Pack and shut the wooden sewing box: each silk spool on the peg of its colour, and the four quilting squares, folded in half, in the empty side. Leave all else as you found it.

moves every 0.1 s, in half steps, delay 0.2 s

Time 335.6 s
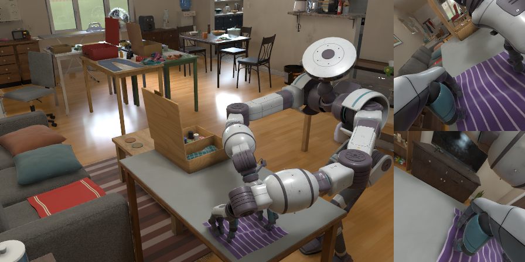C524 R561728536501600499549499413027t521534653i529582655m506582654e547668669 L520729516500600501559501419029t521467653i530418655m506418654e636667527

Rt501514496i500489497m500495498 Lt501486496i500508498m500504499
Rt501510497i500493498m500496499 Lt501489497i500506498m500503499
Lm500502500
Rt500503500i500497500m500497500 Lt500495499i500504499m500503500
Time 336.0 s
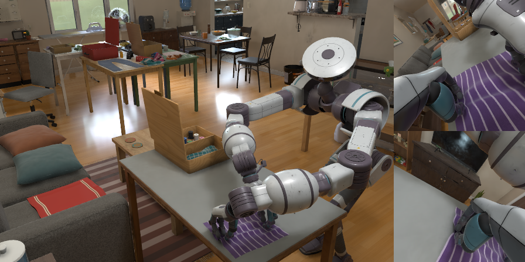C524 R561728536500600500549500413003t523550649i529570651m506577652e547668669 L520730516500600501559501419008t523453649i530426652m506423653e636667527

Rt500503500m500497500
Rt500504499i500496499m500497500 Lt500497500i500504500m500503500
Rt500505499i500495499m500496500 Lt500497500i500504500m500503500
Lt500496499i500504499
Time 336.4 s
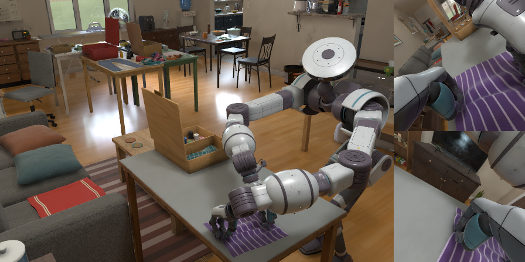C524 R561728536500600500549500413000t523553649i529568652m506574652e547668669 L520730516500600501559501419000t523447648i530430652m506426652e636667527

Rt501505499i500495499 Lt500496499i500505499m500503500
R500502500t501506498i500494498m500497499 Lt500496499i500505499m500503500
Lt501496499
Rt501507498i500493498m500498500 Lt501495498i500506498m500503499
Lt501494498m500503499
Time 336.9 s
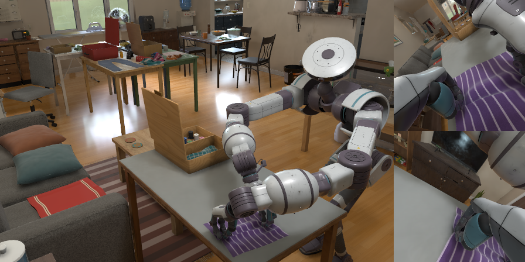C524 R561728536500600500549500413000t522553649i530567652m506570652e547668669 L520730516500600501559501419000t522445649i530432652m506429653e636667527

Rm500499500
Rm500498500
Rt501506498 Li499507498
Rt501505499i499494498m500499500 Li499506498
Rt501504499i500495499 Lt501495499
Rt501508498i500493498m500498500 Lt501494498i500507498m500502500
Rt501510497i500492497m500498499 Lt501493498
Rm500498499
Rt502511496i499491497m500497499 Lt501492497i499508497m500502499
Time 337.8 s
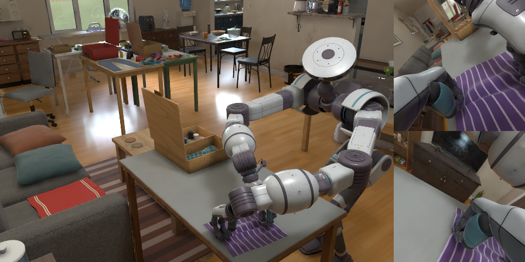C524 R561728536500600500549499413000t522553651i530566653m506568653e547668669 L520730516500600501559501419000t522445650i530433653m506432653e636667527

Lm500503499
hold
Ri500490496 Li500508497
Rm501497499
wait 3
R500502500 L502500499
R500500500 L502498499
R500496500 L499494498
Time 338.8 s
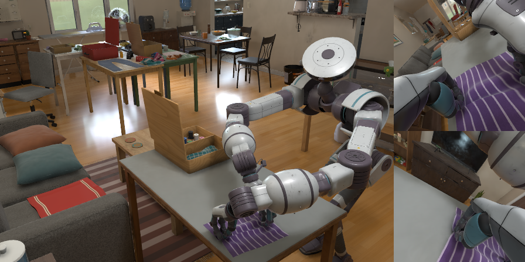C524 R561728536500600500549499413000t522553651i530566654m506567653e547668669 L520730516500600501559501419000t521445650i530433653m506433653e636667527

R500492500 L498492501
R500488500 L498488501
R500488500t502511496 L500488500
R500488500 L500488500
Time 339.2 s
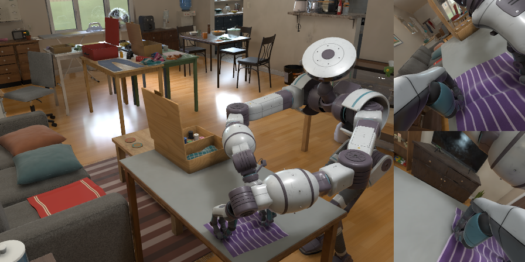C524 R561727536500600500549500413000t522553651i530565653m507566653e547667669 L520729515500600501559501419000t521446650i530433653m506433653e636667527

R500490500 L500490500e502488499
R500490500 L500488500
R500490500 L500488500
R500492500 L500492500
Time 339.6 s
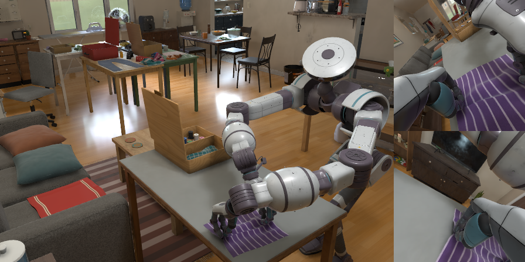C524 R561725536500600500549500413000t521554651i530566654m507566653e547666669 L520727516500600501559501419000t521446650i530433653m506433653e637665527

R500494500 L500496500
L500498500
hold
hold
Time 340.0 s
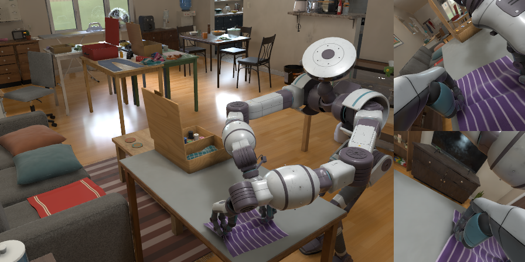C524 R561723536500600500549500413000t521554651i530566654m507566653e546665669 L520725516500600501559501419000t521446650i530433653m506433653e637664527

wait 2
R500498500 L500498500
R500496500 L500496500
R500492500 L499492498
R500490500 L499490498
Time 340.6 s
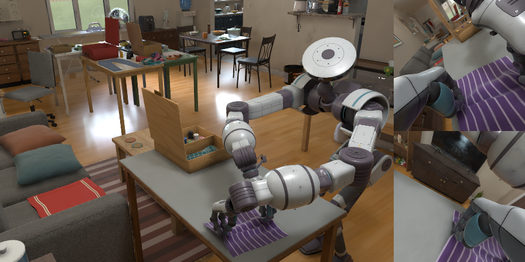C524 R561723536500600500549500413000t521554651i530566654m507566653e546665669 L520724516500600501559501419000t521446650i530433653m506433653e637664527

R498486501 L499486498
R499484503 L502484499
R499482503 L502484499
R501484502e498484504 L502484499
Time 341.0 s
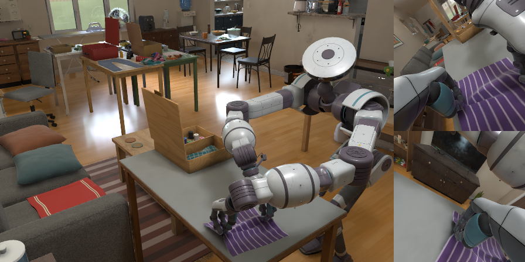C524 R561720536500600500549500413000t521554651i530566654m507566653e546664670 L520722515500600501559501419000t521446650i530433653m506433653e637663527

R500484500 L499484498
R500484500 L499484498
R498486501 L499484498
R499488503 L502486499
